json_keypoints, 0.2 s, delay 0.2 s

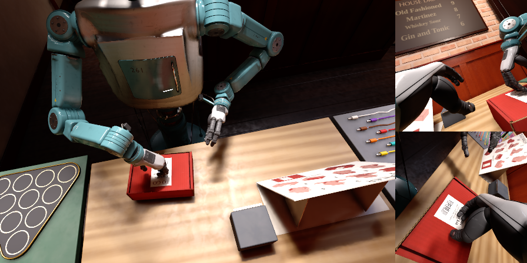R 430 -20 103, -4 -28 -96, 12 95 -28, 36, tips 15 21 124, 21 72 125, 4 72 125. L 360 192 167, 73 -40 -56, -64 -10 -76, 60, tips 15 -9 125, 21 -84 126, 4 -84 125. Base. Camera 766 171 808, -57 -2 -82, 5 100 -6
{"right": {"points": [434.4, 13.1, 217.8, 426.7, -46.7, 110.4, 433.6, 6.4, 94.8], "thumb": [14.8, 21.2, 124.1], "index": [21.4, 71.9, 125.5], "middle": [4.3, 72.1, 125.2]}, "left": {"points": [273.3, 239.2, 235.0, 334.4, 187.6, 137.0, 386.1, 195.8, 197.7], "thumb": [15.0, -9.0, 124.6], "index": [21.0, -84.4, 125.6], "middle": [4.4, -84.0, 125.2]}, "base": [0.0, 0.0, 0.000]}

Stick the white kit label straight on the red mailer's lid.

{"right": {"points": [464.8, 13.4, 211.6, 457.1, -46.6, 104.2, 464.1, 6.8, 88.6], "thumb": [15.0, 21.1, 124.1], "index": [21.5, 72.8, 125.5], "middle": [4.4, 73.1, 125.7]}, "left": {"points": [273.4, 239.3, 234.8, 334.6, 187.7, 136.9, 386.2, 195.9, 197.4], "thumb": [15.0, -9.7, 124.2], "index": [21.0, -83.8, 125.3], "middle": [4.5, -83.7, 125.6]}, "base": [0.0, -0.1, 0.000]}
